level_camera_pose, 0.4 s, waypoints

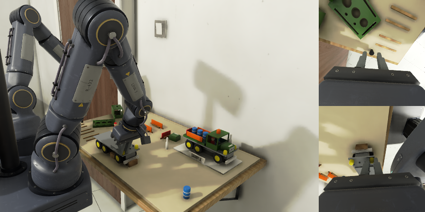R -120 452 814, -28 91 30, -74 0 -67, 12. L -388 474 1218, 0 100 0, -54 0 -84, 31. Base. Camera 531, 1 33 95, 100 -2 0
R470613453472591530426500433012 L403619555500600500446500416031 B500500500

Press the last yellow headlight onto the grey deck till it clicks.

R470612453473591530426500433000
